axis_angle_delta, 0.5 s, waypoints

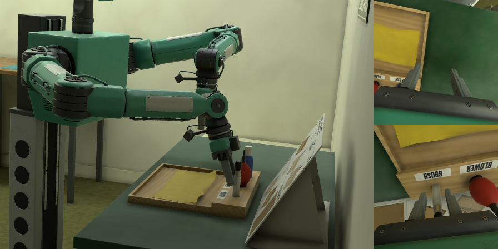R 725 -240 84, 33 7 -94, -21 98 0, 38. L 510 41 159, 0 -1 -100, -21 98 -1, 60. Base. Camera 1283 -1786 580, -41 89 -21, 90 43 7

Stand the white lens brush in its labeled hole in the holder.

right position: -7.6 -3.6 5.0; rotation: 0.04 -0.41 -0.91 0.5; gripper: 8.0
left position: -0.1 -0.1 0.0; rotation: 0.56 -0.14 0.82 0.5
base: 0.0 0.0 0.0
